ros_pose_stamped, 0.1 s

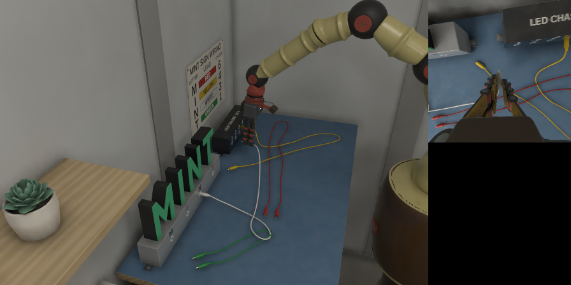R 659 -255 109, 10 -2 -100, -30 -95 -1, 10. Base. Camera 571 1056 909, 15 -84 -52, -99 -15 -4
pose: {position: {x: 0.6591, y: -0.2552, z: 0.1092}, orientation: {x: 0.987, y: -0.152, z: 0.049, w: 0.004}}
gripper: {position: 0.0104}
base: {forward: 0.0000, left: 0.0000, turn_left: 0.000}

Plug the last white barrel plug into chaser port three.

pose: {position: {x: 0.6466, y: -0.3092, z: 0.1052}, orientation: {x: 0.990, y: -0.135, z: 0.051, w: 0.006}}
gripper: {position: 0.0005}
base: {forward: 0.0002, left: 0.0000, turn_left: 0.000}
